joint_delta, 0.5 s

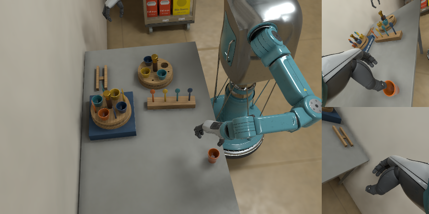R joints 87 38 -67 70 70 -65 10, 673 -255 137, -1 0 -100, 95 32 -1, 44, tips 15 17 125, 21 76 126, 5 76 125. L joints 134 115 -112 104 107 -78 -49, 334 515 122, 1 -1 -100, -77 64 -1, 64, tips 15 -7 125, 21 -86 126, 4 -86 125. Torso joints 276. Base. Camera 576 1094 1170, -5 -58 -81, -99 12 -2

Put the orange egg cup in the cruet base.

R500500500500500500500501t500500500i500500500m500500501 L505521451438495514411501t500500500i500500500m500500500
